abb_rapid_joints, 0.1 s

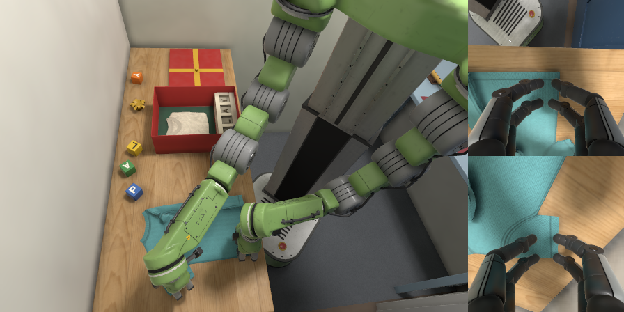R joints -9 33 29 28 144 110 76, 638 -113 37, 0 -1 -100, 23 97 -1, 24, tips 19 -21 145, 18 19 145, -18 19 145, -18 -19 145. L joints -31 2 25 85 122 145 17, 437 -13 37, 0 0 -100, 71 70 0, 10, tips 18 15 143, 18 -11 142, -18 -11 142, -18 11 142. Torso joints 725. Base. Camera 673 25 894, -47 -26 -84, -61 79 10
T_ROB_R: MoveAbsJ [-8.8,32.8,29.4,28.4,144.0,110.2,76.3], vmax, fine, tool0;
T_ROB_R: g_MoveTo 24.3;
T_ROB_R: Set_thumb [18.8,-21.3,145.4];
T_ROB_R: Set_index [18.4,19.0,145.2];
T_ROB_R: Set_middle [-18.4,19.1,145.2];
T_ROB_R: Set_ring [-18.4,-19.2,145.1];
T_ROB_L: MoveAbsJ [-30.7,2.1,24.6,85.1,122.0,145.3,17.2], vmax, fine, tool0;
T_ROB_L: g_MoveTo 10.1;
T_ROB_L: Set_thumb [18.4,15.1,143.4];
T_ROB_L: Set_index [18.4,-11.0,142.1];
T_ROB_L: Set_middle [-18.4,-11.3,142.2];
T_ROB_L: Set_ring [-18.4,11.4,142.2];
Set_torso [725.5];
Set_base [0.0,0.0,0.0];

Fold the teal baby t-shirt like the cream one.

T_ROB_R: MoveAbsJ [-8.9,33.5,28.6,28.1,144.5,109.4,76.8], vmax, fine, tool0;
T_ROB_R: g_MoveTo 28.5;
T_ROB_R: Set_thumb [18.8,-22.8,147.0];
T_ROB_R: Set_index [18.4,23.1,146.6];
T_ROB_R: Set_middle [-18.4,23.1,146.6];
T_ROB_R: Set_ring [-18.4,-23.3,146.5];
T_ROB_L: MoveAbsJ [-30.5,2.0,24.6,85.2,122.0,145.1,17.2], vmax, fine, tool0;
T_ROB_L: g_MoveTo 28.7;
T_ROB_L: Set_thumb [18.4,22.2,146.2];
T_ROB_L: Set_index [18.4,-22.5,146.6];
T_ROB_L: Set_middle [-18.4,-22.8,146.6];
T_ROB_L: Set_ring [-18.4,22.8,146.6];
Set_base [-0.3,0.0,0.0];
